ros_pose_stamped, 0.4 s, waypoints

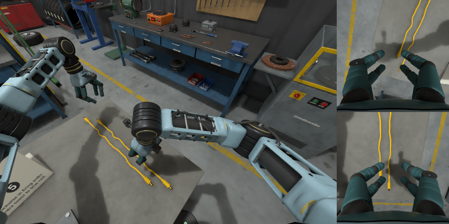R 339 85 138, 13 16 -98, 79 -61 0, 34, tips 18 -25 131, 19 25 131, -19 25 131, -19 -25 131. L 588 346 177, -6 -16 -98, -93 36 0, 34, tips 18 25 131, 19 -25 132, -19 -25 131, -19 25 131. Base. Head 0 49. Camera 133 2 590, 66 0 -75, 0 -100 0
right_pose: {position: {x: 0.3387, y: 0.0849, z: 0.1379}, orientation: {x: -0.891, y: -0.441, z: -0.093, w: 0.044}}
right_gripper: {position: 0.0335}
right_thumb: {thumb_x: 0.0184, thumb_y: -0.0249, thumb_z: 0.1311}
right_index: {index_x: 0.0186, index_y: 0.0248, index_z: 0.1309}
right_middle: {middle_x: -0.0186, middle_y: 0.0252, middle_z: 0.1310}
right_ring: {ring_x: -0.0186, ring_y: -0.0249, ring_z: 0.1309}
left_pose: {position: {x: 0.5876, y: 0.3458, z: 0.1766}, orientation: {x: 0.565, y: -0.820, z: 0.048, w: 0.073}}
left_gripper: {position: 0.0336}
left_thumb: {thumb_x: 0.0183, thumb_y: 0.0250, thumb_z: 0.1312}
left_index: {index_x: 0.0186, index_y: -0.0248, index_z: 0.1315}
left_middle: {middle_x: -0.0186, middle_y: -0.0251, middle_z: 0.1312}
left_ring: {ring_x: -0.0186, ring_y: 0.0247, ring_z: 0.1313}
base: {forward: 0.0000, left: 0.0000, turn_left: 0.000}
head: {pan: -0.002, tilt: 0.851}

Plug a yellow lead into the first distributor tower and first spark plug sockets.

right_pose: {position: {x: 0.2886, y: 0.1090, z: 0.0804}, orientation: {x: -0.904, y: -0.428, z: -0.005, w: -0.001}}
right_gripper: {position: 0.0336}
right_index: {index_x: 0.0186, index_y: 0.0249, index_z: 0.1309}
right_middle: {middle_x: -0.0186, middle_y: 0.0255, middle_z: 0.1309}
right_ring: {ring_x: -0.0186, ring_y: -0.0250, ring_z: 0.1309}
left_pose: {position: {x: 0.5667, y: 0.4523, z: 0.0820}, orientation: {x: 0.433, y: -0.902, z: 0.003, w: 0.003}}
left_gripper: {position: 0.0335}
left_thumb: {thumb_x: 0.0183, thumb_y: 0.0245, thumb_z: 0.1311}
left_index: {index_x: 0.0186, index_y: -0.0249, index_z: 0.1315}
left_middle: {middle_x: -0.0186, middle_y: -0.0247, middle_z: 0.1311}
left_ring: {ring_x: -0.0186, ring_y: 0.0248, ring_z: 0.1313}
